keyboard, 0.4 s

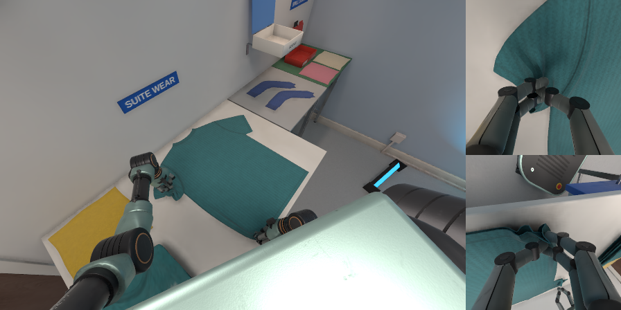R 107 774 161, -46 88 3, -57 -27 -78, 0, tips 0 -1 141, 12 10 145, -12 3 144. L -300 767 374, 8 99 10, 63 -13 77, 0, tips 0 -3 139, 12 0 143, -12 4 140. Base. Head -22 54. Camera 1605, 0 81 59, 100 0 0

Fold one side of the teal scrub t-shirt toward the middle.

R> d6 r11 w8 k7 q2 j3 thumb 0 -2 1 index 0 1 1 middle 0 1 1 L> d5 r25 w5 i6 l5 middle 0 1 1
